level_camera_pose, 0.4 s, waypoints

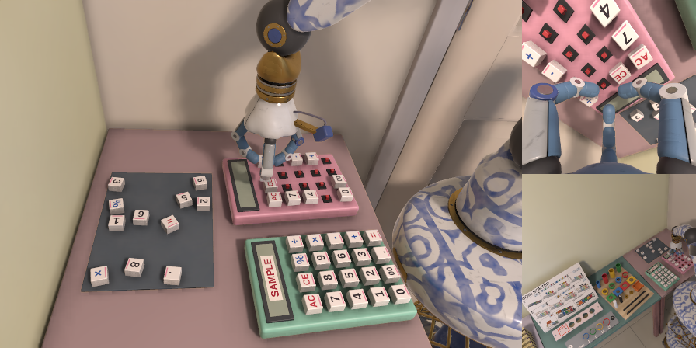R 56 449 518, 1 100 0, -88 1 -48, 28, tips 0 -23 133, 19 11 132, -19 11 132. Base. Camera 505, 7 67 74, 99 -11 0
R514612380501600500412501452028t500500500i500500500m500500500 B500500500

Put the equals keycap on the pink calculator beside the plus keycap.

R480613358501600500403501478031t500499499i501500500m498501500
